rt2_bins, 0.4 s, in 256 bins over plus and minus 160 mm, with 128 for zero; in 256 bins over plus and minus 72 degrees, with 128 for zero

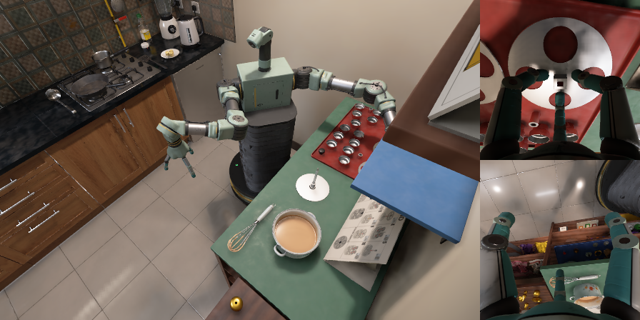R 427 -484 188, 0 0 -100, 0 100 0, 142, tips 0 -82 147, 71 41 147, -71 41 147. L 565 463 25, 0 0 -100, 97 -26 0, 42, tips 0 29 146, 25 -14 147, -25 -15 146. Base. Camera 1181 -296 1069, -63 6 -77, 18 98 -6

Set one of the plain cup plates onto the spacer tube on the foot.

0 128 128 128 128 128 128 0 128 128 128 128 128 128 128 128 128 128 128 128 128 128 128 203 128 123 128 124 130 127 132 130 128 128 128 128
